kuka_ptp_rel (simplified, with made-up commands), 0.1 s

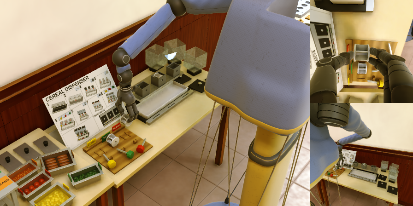R joints 73 4 -110 86 -68 -16 -4, 637 151 133, 0 0 -100, -100 8 0, 38, tips 0 -30 176, 15 30 178, -15 30 178. Torso joints 944. Base. Camera -559 1402 1522, 50 -62 -60, -78 -63 1

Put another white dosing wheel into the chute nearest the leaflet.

PTP_REL {A1 1.09, A2 1.74, A3 0.54, A4 1.87, A5 -0.71, A6 0.47, A7 0.05}
GRIP(23.0)
